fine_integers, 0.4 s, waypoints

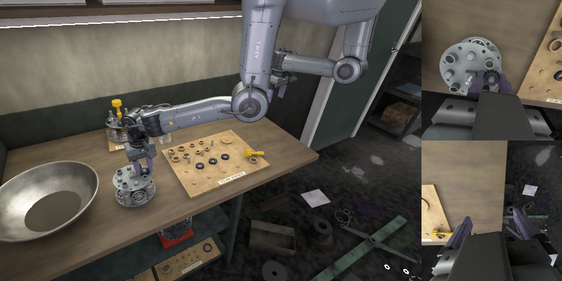R 274 -281 1001, 0 0 -100, 0 -100 0, 94. L 268 480 923, 0 1 -100, -17 -99 -1, 36. Base. Camera -345 695 1519, 60 -53 -60, -63 -77 4
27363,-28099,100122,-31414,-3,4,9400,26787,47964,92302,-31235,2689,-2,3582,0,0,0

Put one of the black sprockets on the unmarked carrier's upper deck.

27358,-28099,100127,-31413,-2,5,9400,26790,47967,92300,-31251,2684,4,5082,-6,-3,-3
